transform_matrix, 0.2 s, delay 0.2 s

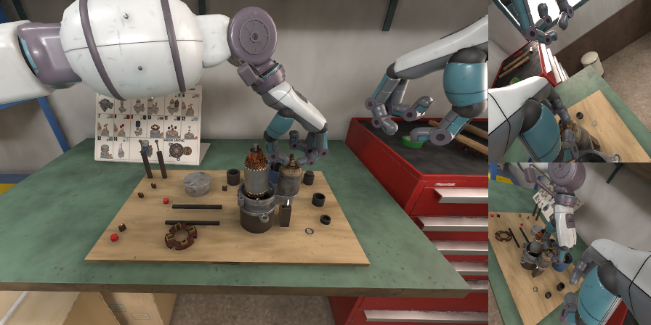R 570 -238 297, 0 0 -100, 84 54 0, 7, tips 24 39 134, 26 78 136, 9 54 93. L 653 -91 194, -1 8 -100, -3 100 8, 4, tips 23 -41 133, 27 -75 135, 9 -54 83. Base. Camera 256 3 437, 86 2 -52, 2 -100 0
right matrix: -0.535 0.845 0.001 0.570 0.845 0.535 0.001 -0.238 0.000 0.002 -1.000 0.297; gripper: 0.007; thumb: 0.024 0.039 0.134; index: 0.026 0.078 0.136; middle: 0.009 0.054 0.093
left matrix: -1.000 -0.029 -0.006 0.653 -0.029 0.996 0.083 -0.091 0.004 0.083 -0.997 0.194; gripper: 0.004; thumb: 0.023 -0.041 0.133; index: 0.027 -0.075 0.135; middle: 0.009 -0.054 0.083
base: 0.000 0.000 0.000

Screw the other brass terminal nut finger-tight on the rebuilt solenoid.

right matrix: -0.535 0.845 0.001 0.570 0.845 0.535 0.001 -0.239 0.000 0.002 -1.000 0.297
left matrix: -0.810 -0.586 0.005 0.652 -0.584 0.808 0.071 -0.090 -0.046 0.055 -0.997 0.197; thumb: 0.023 -0.040 0.133; index: 0.026 -0.075 0.135; middle: 0.009 -0.054 0.089
